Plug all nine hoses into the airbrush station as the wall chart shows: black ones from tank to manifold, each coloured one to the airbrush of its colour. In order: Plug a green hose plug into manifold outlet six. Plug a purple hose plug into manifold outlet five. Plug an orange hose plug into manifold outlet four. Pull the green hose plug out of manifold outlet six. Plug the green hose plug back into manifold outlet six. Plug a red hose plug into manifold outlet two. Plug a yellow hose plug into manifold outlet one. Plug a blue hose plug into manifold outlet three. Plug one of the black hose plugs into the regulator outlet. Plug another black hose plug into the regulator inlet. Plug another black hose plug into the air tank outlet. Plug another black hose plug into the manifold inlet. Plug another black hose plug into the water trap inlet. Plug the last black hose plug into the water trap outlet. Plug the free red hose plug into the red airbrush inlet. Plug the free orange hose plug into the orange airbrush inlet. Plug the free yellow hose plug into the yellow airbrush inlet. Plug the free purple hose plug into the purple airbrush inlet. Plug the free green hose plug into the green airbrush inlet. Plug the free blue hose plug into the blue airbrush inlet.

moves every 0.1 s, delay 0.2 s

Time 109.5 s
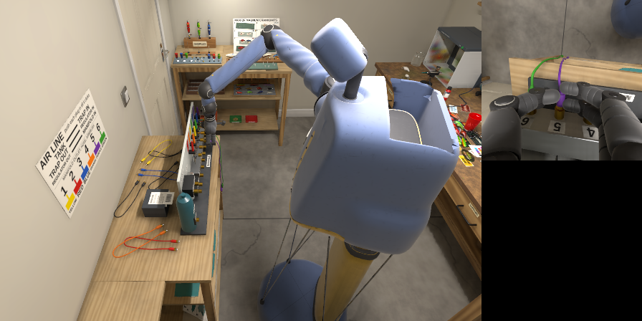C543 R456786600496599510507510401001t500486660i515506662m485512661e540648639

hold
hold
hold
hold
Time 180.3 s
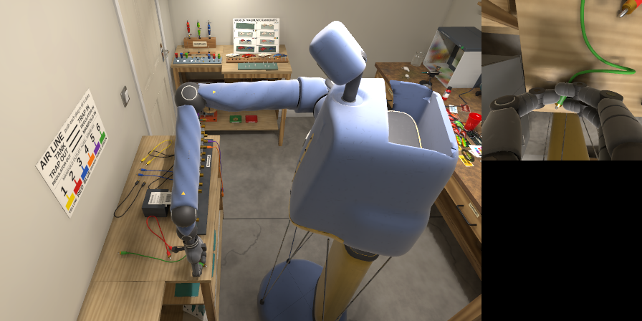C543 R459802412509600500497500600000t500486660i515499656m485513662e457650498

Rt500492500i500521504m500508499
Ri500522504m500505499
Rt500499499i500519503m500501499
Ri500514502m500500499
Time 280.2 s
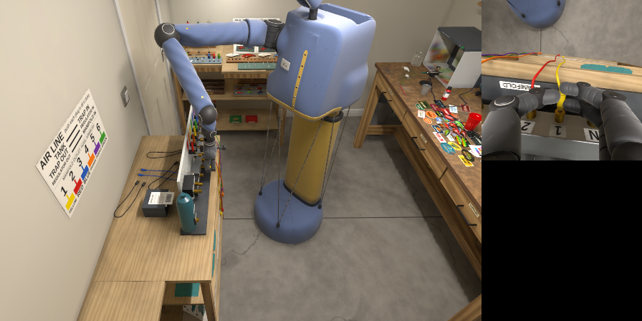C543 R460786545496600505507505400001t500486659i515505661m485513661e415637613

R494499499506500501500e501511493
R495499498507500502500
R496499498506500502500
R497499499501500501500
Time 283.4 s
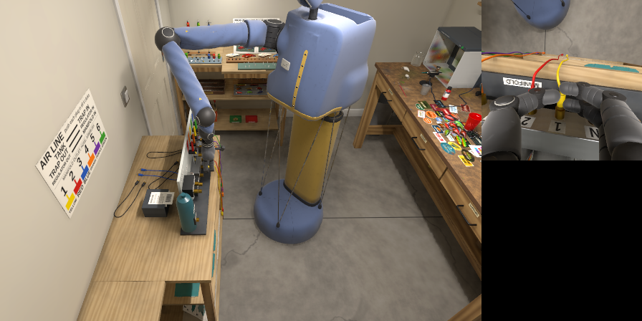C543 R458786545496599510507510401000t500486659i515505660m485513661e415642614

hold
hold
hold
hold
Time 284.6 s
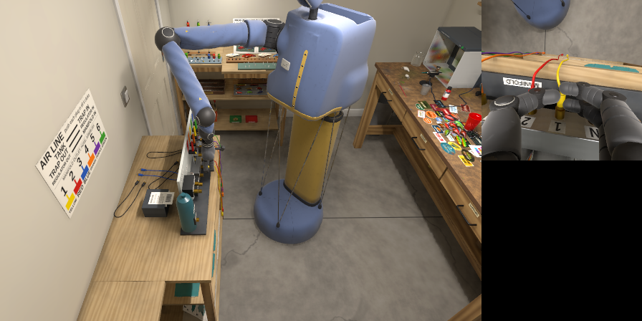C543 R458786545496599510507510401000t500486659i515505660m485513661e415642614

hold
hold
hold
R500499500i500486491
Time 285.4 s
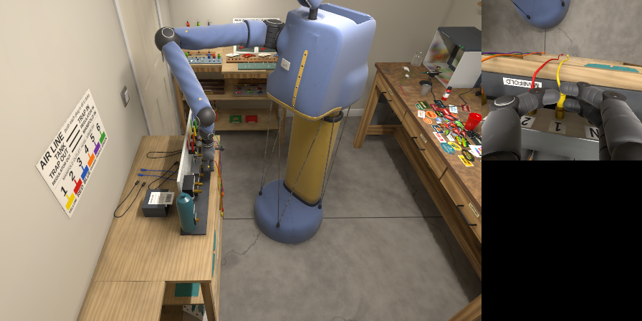C543 R458786545496599510507510401001t500486659i515506660m485513661e415642614

Rt500490501i500513501m500509500
Rt500496500i500505501m500504501
R502497500
R506489500t500501500
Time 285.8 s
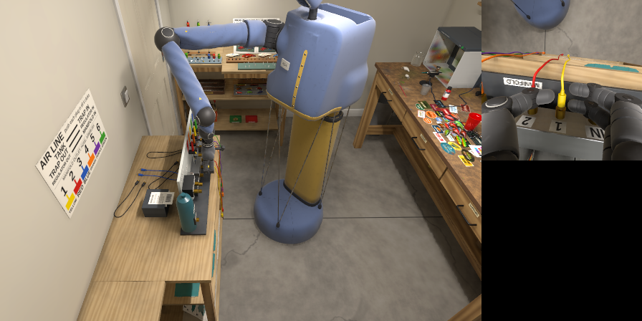C543 R458786545496599510507510401024t500476659i515522660m485522660e415642614

R511478500i500499500m500499500
R515462499e503477501
R516449500500500501500e503467505
R515439499499501501500e504460509
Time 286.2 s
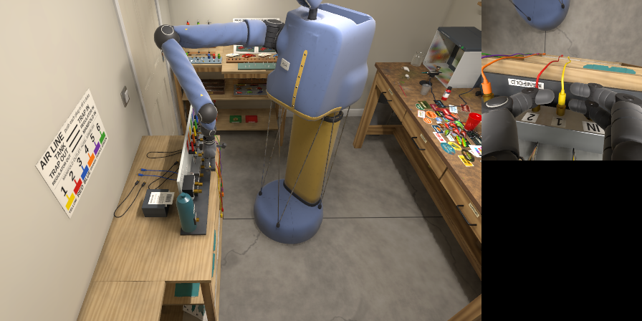C543 R461780546496599510507510401024t500476659i515523660m485523660e415639614

R512435500e505458512
R510434500500501500500e506458514
R508434500500501500500e507459516
R503434500500501500500e507459519
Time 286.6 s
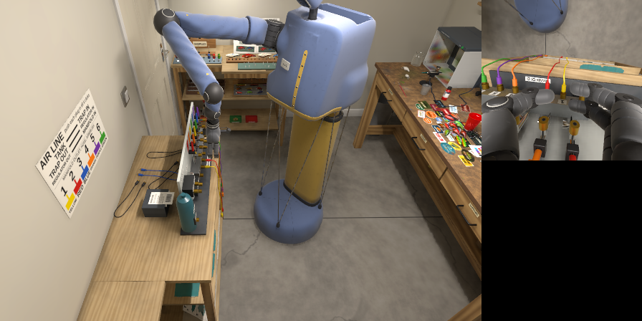C543 R466755546495600508506508400023t500476659i515522660m485522660e417623617

R497435501500501500500e507461522
R481442504500502500500e504468530
R465454507e502473536
R449470509500501500500e505472535
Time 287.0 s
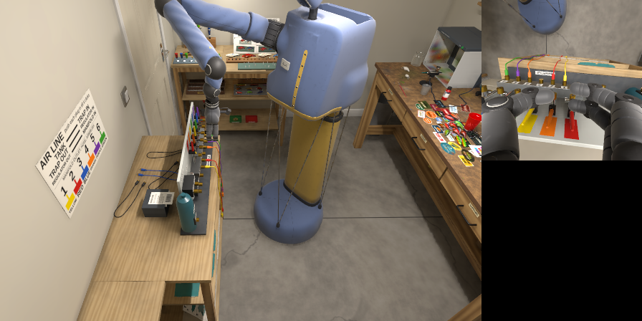C543 R466728546495600506504507400023t500476659i515522660m485522660e419605626

R440484509500501501500e502481532
R437494510500501501500e496496529
R437498510499502501500e493506527
R437501510e492509523
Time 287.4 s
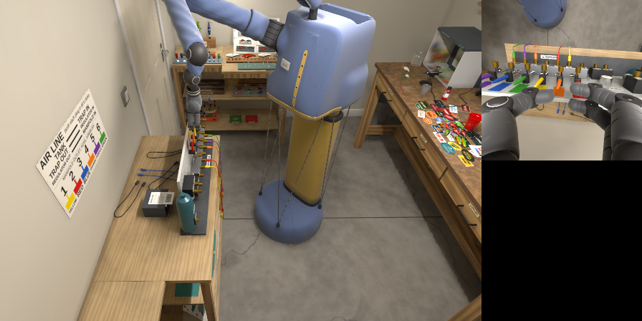C543 R443717549495600506503506400023t500476659i515522660m485522660e420594640

R439505510499501502500e493511518
R440512508499501502500e492515512
R442522507499501502500e488526509
R446532505499501502500e485534504
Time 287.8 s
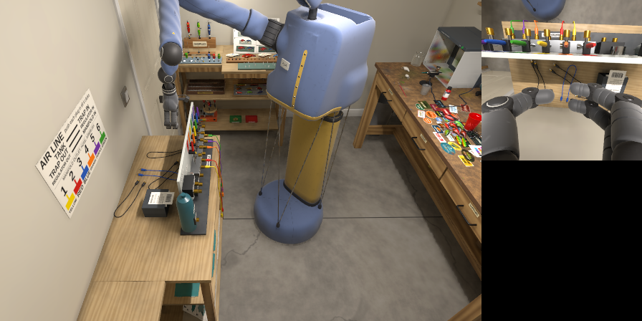C543 R416719553495600505501505400023t500476659i515522660m485522660e417596650

R452542504499501502500e486536499
R458548502499501502500e489533492
R463551501499501502500
R465552500498501503500
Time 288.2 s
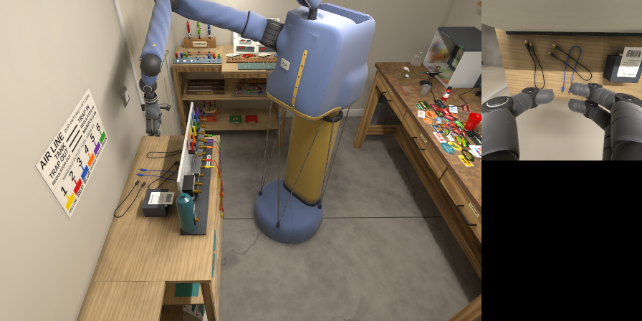C543 R393734554495600504499504400023t500476659i515522660m485522660e412608652

R466553499498501503500e491538489
R465554500e493537485
R466554500499501502500e494538484
R467553500498502502500e494542485
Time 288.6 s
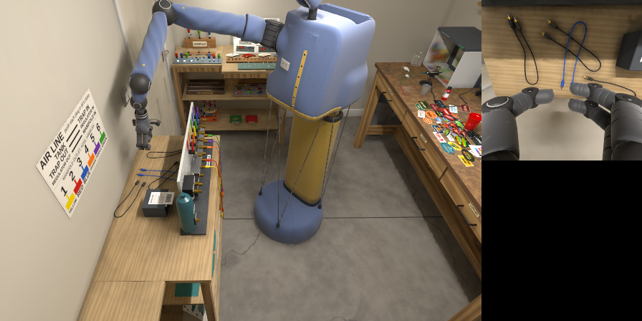C543 R377756553493600503497503400023t500476659i515522660m485522660e409621647

R469552500e495544486
R475546499498501502500e496546489
R482539499e496548496
R491530500e497539499
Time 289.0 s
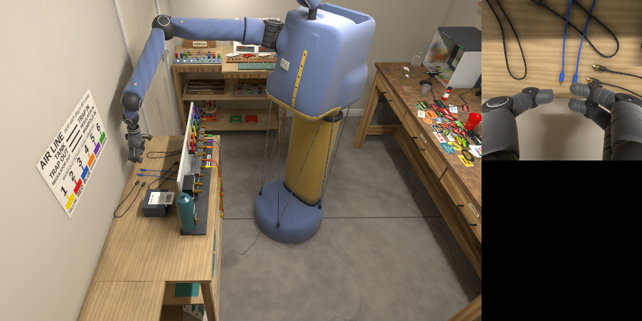C543 R363778553493600502495501400023t500476659i515522660m485522660e407637641

R497521500
R502511499
hold
hold
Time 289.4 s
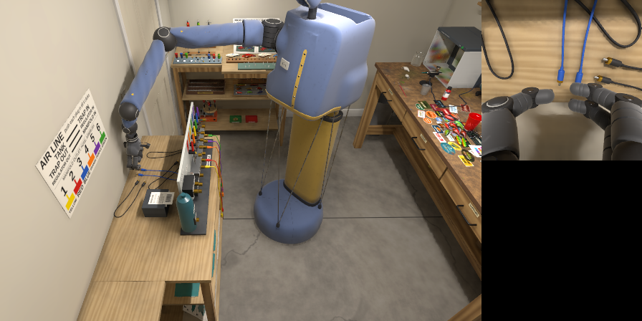C543 R358790553492600501495501400023t500476659i515522660m485522660e406650639

hold
R501499500
hold
R505503500500502500500t500501499i500499499m500499499
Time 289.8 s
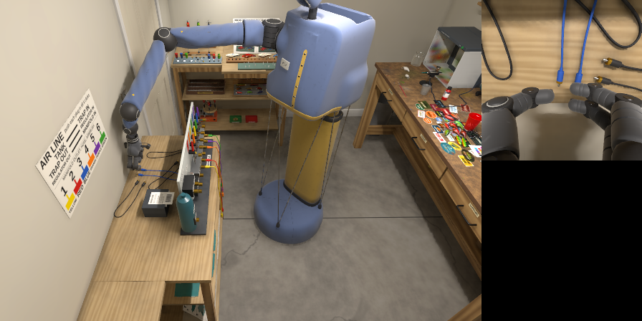C543 R358790553491600501495500400023t500476659i515522660m485522660e406651639

R512511500500504500500t500504498i500496498m500496498
R516517501500506500500t500501499i500498499m500498499
R515519501500505501500t500504498i500496499m500496499
R511517501500504501500t500498501i500501501m500501501
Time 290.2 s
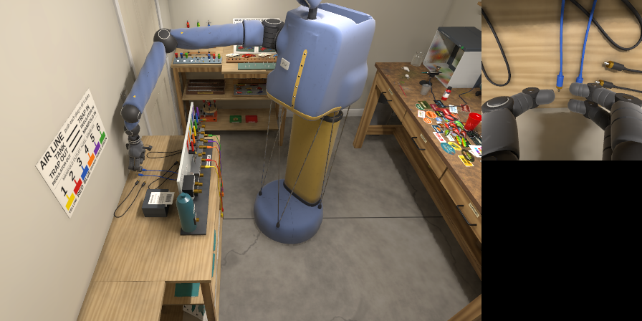C543 R361794553492600501491500400019t500478658i515520659m485520659e406653640

R507513501t500499501m500501501
R504508503499499500500
R503502507499497500500e499500503
R504500513500496500500e498498506
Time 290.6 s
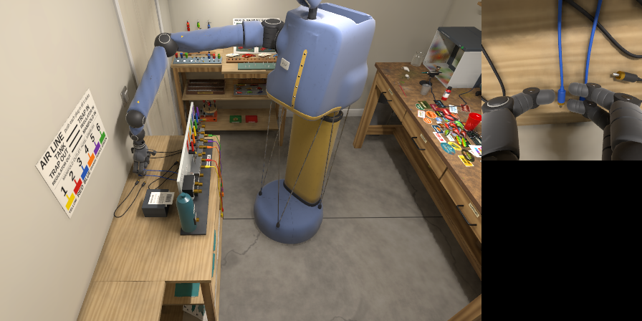C543 R364801553491600501487500401019t500478658i515520660m485520660e406658640

R504499515501495500500m500501501
R503499513501495499500
R502499506
R501499500500499500500
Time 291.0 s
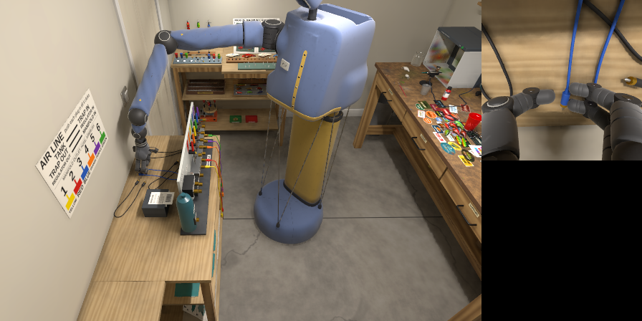C543 R365801558491600500493500400020t500478658i515521660m485521660e405656644

R501500496
R501502496
R501503498
R501502500
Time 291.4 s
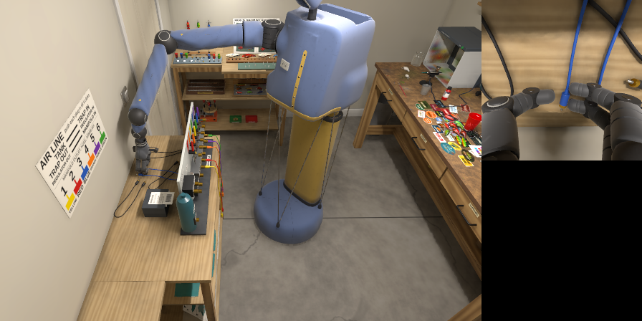C543 R365802558491600500495500400020t500478658i515521660m485521660e405657644

hold
R501502500
hold
Ri500501502
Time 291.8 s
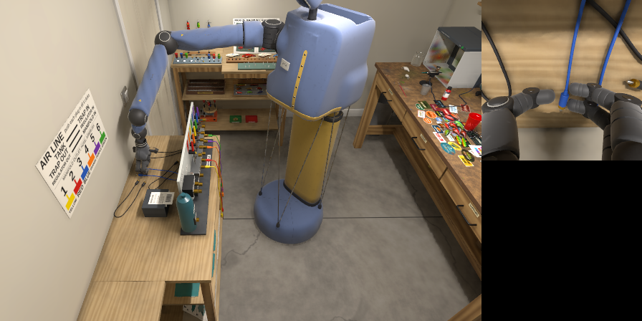C543 R365802558491600500494499400020t500478658i515520659m485520660e405657644

Ri500501503
Rt500500501
Ri500502503
Ri500502503
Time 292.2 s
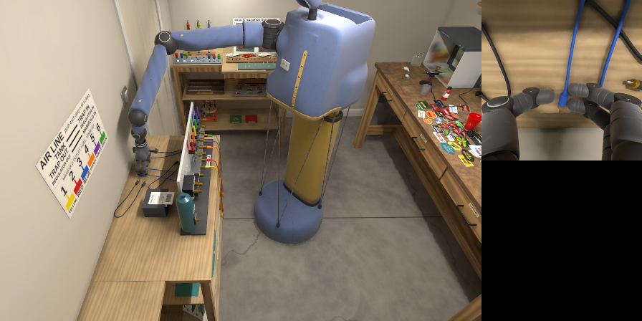C543 R365803558491600500495499400020t500478658i515520658m485521660e405657644

hold
Rt500504501i500498503m500496500
Rt500505500i500496501m500495500
R502501501m500495500
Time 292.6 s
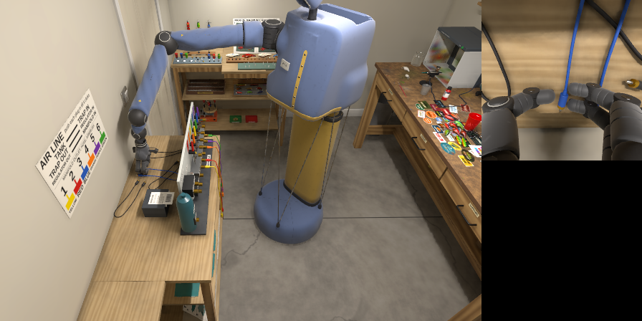C543 R365802558491600500495499400019t500478659i515519659m485521660e405657644

Rt500504500i500496501m500495500
Rt500503500i500496501m500495500
Rt500503500i500496501m500495500
Rt500498500i500496501m500500499
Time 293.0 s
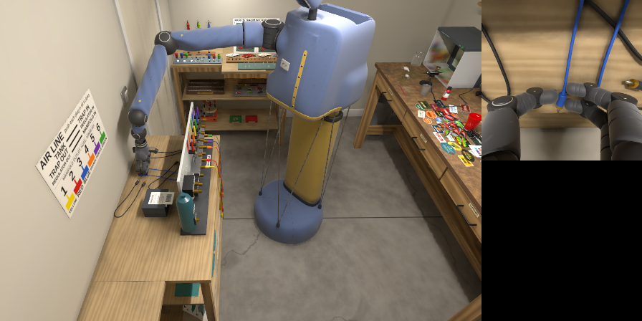C543 R365802557491600500494499400009t500483659i515515659m485515660e405657644

Ri500496501m500501499
Ri500496501
Ri500496501
Ri500496501
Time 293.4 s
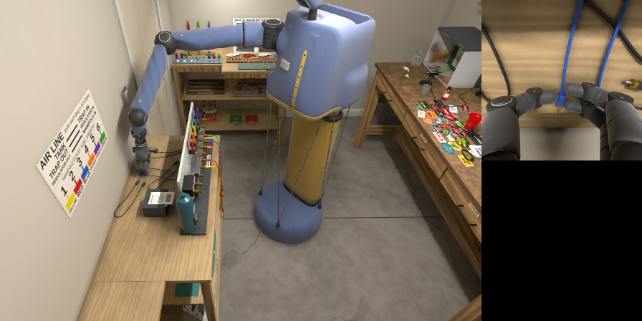C543 R365802557491600500494499400008t500482659i515512659m485514660e405657644

R501501502i500496501
Ri500496501
Rt500504498i500498499m500497499
Rt500511494i500494496m500492496
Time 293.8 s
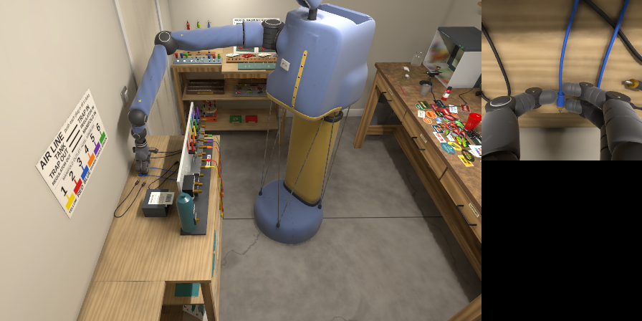C543 R365802558491600500494499400008t500481659i515509660m485515660e405657644

Rt500518490i500489493m500487493
Rt500518489i500487492m500486492
Rt500517490
Ri500486493m500486493
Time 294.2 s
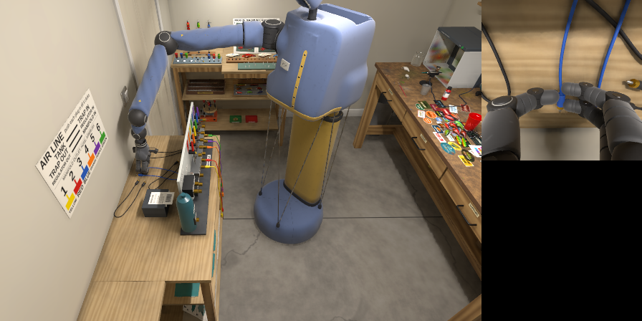C543 R365803558491600500494500400004t500484657i515508659m485513659e405657644

R502497501
R502494501
R501490500t500515491
R501487500t500513493i500489494m500489495
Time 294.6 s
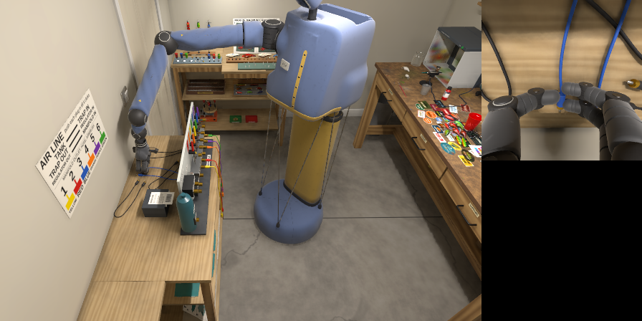C543 R365802558491600500494500400003t500485658i515509659m485513660e405657644

R502484500t500512493
R502483500
R501488500t500513493i500489494
R501495500
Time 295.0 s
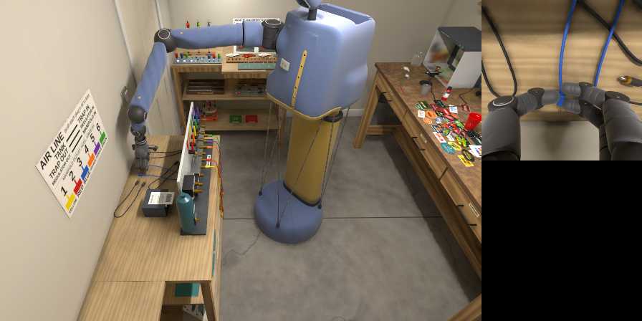C543 R365797558491600500495500400003t500485658i515508660m485512660e405655645

hold
hold
R501487500
R501474500e500486501
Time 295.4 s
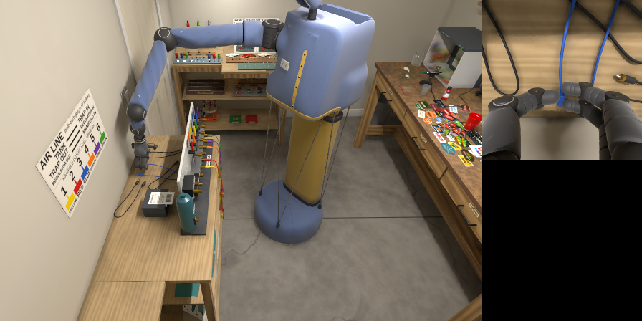C543 R365796558491600500495500400003t500485658i515509660m485512660e405653646

R502457498t500514492i500487493m500488494e501476500
R504446494t500513492i500488493m500489494
R506437490501499500500t500514492m500488494
R507428485t500516490i500486492m500487493e505463496
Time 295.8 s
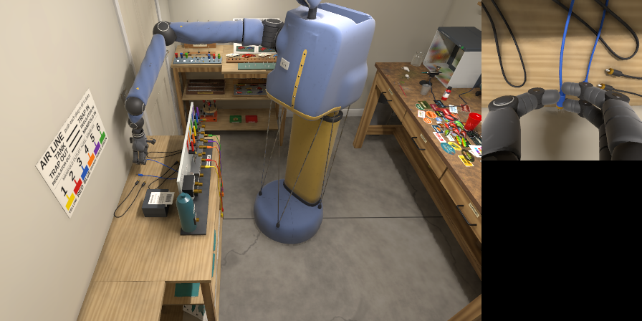C543 R365783557491600500495499400003t500485659i515509660m485512660e405646648

R509427481501498499500t500517489i500485491m500485492e507461491
R510427479t500518488i500484490m500484491e508463488
R510428480e508468488
R509426482501499500500e510465488
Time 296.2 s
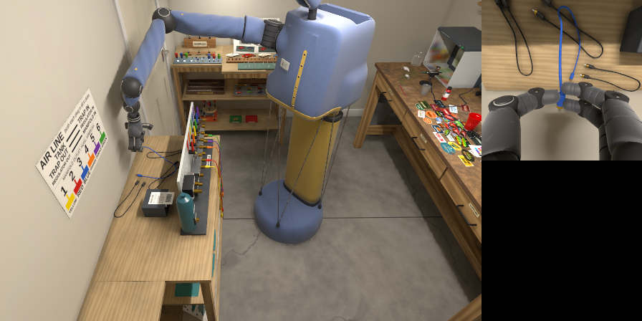C543 R368758552491600500496499400002t500486659i515508660m485512660e407631649

R508426485501498501500e511465489
R507426487501498502500e513463490
R506430491501499503500
R504437494501499504500e513468493
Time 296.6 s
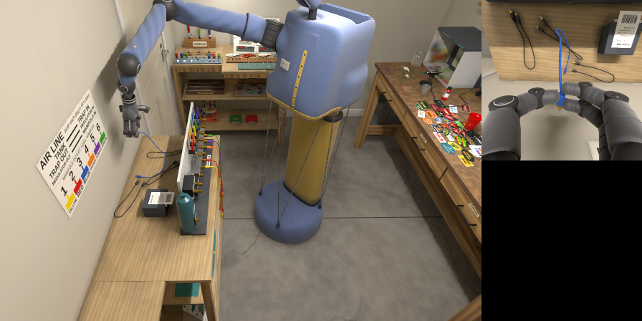C543 R372725545490599500499499400002t500486659i515508660m485512660e411615647

R504450496501499503500e515466492
R503463497501499503500t500517489i500485491m500485492e514470492
R502474498t500514492i500488494m500488494e510481494
R501481499t500513492e509485495
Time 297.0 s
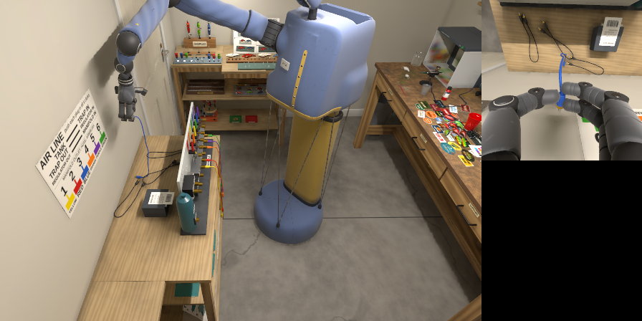C543 R373701543485599500500500400002t500486659i515508660m485512660e417599646

R501484500500500501500e510483494
R502483500500500502500t500514492i500488493e508485496
R503482500
R503482500500500501500
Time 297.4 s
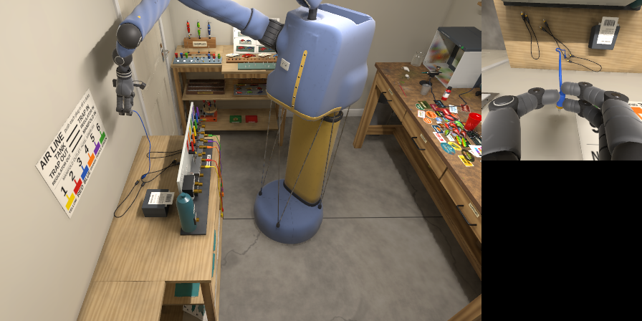C543 R372694542483599500501500400002t500485659i515508661m485512661e422590644

R502480500500499502500
R502475500
R503462499501499503500e511484496
R503449499501499504500e521470493
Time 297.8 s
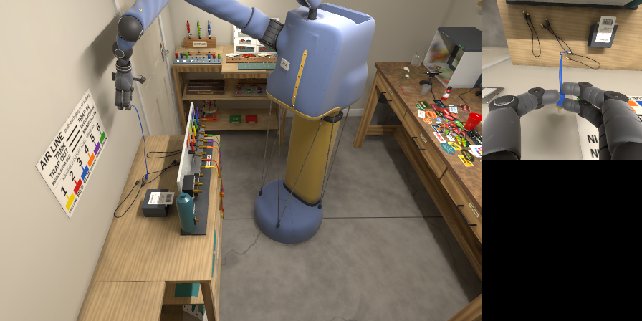C543 R373686543480598499502500400002t500485659i515508661m485512661e424586645

R504438498500499505500t500515491i500487492e528461493
R504433499500500505500t500514492i500488493e528464494
R503429500501500506500e526469493
R501428500501500506500t500515491i500487492m500487493e529468490
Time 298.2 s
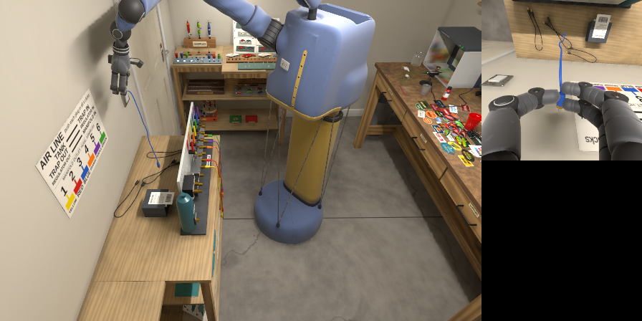C543 R373665542475597499503500400002t500485659i515508661m485512661e432573645

R502427499501500506500t500516489i500486491m500486492e537463487
R503425499501500506500t500514491i500488492m500488493e538466485
R504428499501500506500e533474486
R503433500500500506500t500516490i500486492m500487492e531477484
